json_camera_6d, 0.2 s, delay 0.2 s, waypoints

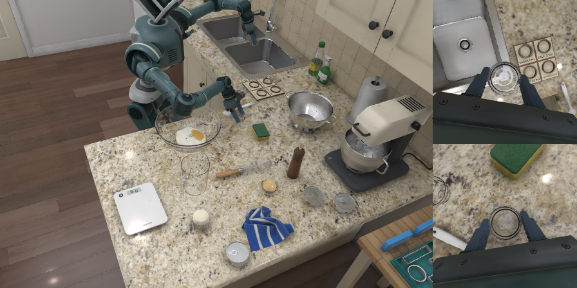R 123 -144 1871, 42 77 48, -38 63 -67, 57. L 219 -598 2049, 34 67 66, -4 71 -71, 56. Base. Camera 1240, 5 -71 -70
{"right": {"position": [0.123, -0.144, 1.871], "rotation": [0.823, -0.095, -0.560, -0.385, 0.632, -0.672], "gripper": 0.057}, "left": {"position": [0.219, -0.598, 2.049], "rotation": [0.941, -0.214, -0.261, -0.035, 0.706, -0.707], "gripper": 0.056}, "base": [0.000, 0.000, 0.000]}

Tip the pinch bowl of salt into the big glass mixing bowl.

{"right": {"position": [0.123, -0.143, 1.873], "rotation": [0.821, -0.102, -0.562, -0.385, 0.629, -0.675], "gripper": 0.076}, "left": {"position": [0.219, -0.598, 2.049], "rotation": [0.943, -0.211, -0.259, -0.037, 0.703, -0.710], "gripper": 0.048}, "base": [0.000, 0.000, 0.000]}
